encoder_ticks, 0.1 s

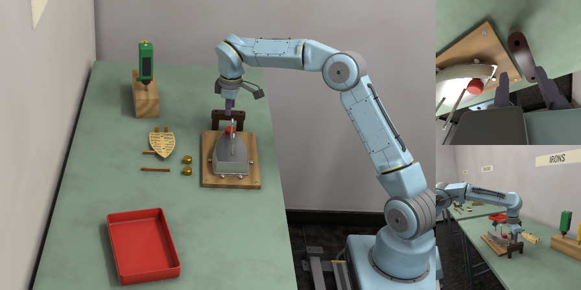R joints 54 41 29 67 -47 92 -38, 529 -380 89, -1 0 -100, -27 -96 1, 39. Torso joints 374. Base. Camera 666 1386 1165, -5 -83 -56, -100 2 6
2661,2513,2380,2808,1511,3099,1616,39,374,0,0,2048

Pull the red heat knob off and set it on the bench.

2616,2479,2329,2836,1559,3083,1889,40,374,0,0,2048
